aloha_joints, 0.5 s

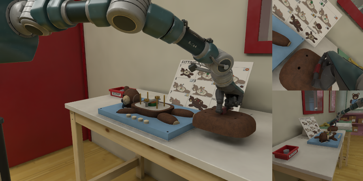R joints 59 91 -92 60 130 -29 -35, 400 -706 66, -2 1 -100, 96 -29 -2, 16, tips 17 24 107, 17 67 108, 6 44 69, -10 41 61, -21 40 55. Torso joints 752. Base. Camera -390 -808 308, 84 51 -20, 51 -86 -2
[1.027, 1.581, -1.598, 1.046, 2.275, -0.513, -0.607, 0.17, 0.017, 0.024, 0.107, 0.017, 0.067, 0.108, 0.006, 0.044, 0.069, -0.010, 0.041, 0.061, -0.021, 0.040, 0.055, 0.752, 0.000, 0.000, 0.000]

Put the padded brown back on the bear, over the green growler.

[1.226, 1.727, -1.500, 1.375, 1.743, -0.690, -0.109, 0.01, 0.018, 0.029, 0.105, 0.018, 0.061, 0.106, 0.006, 0.044, 0.063, -0.010, 0.041, 0.057, -0.021, 0.041, 0.051, 0.752, 0.000, 0.000, 0.000]
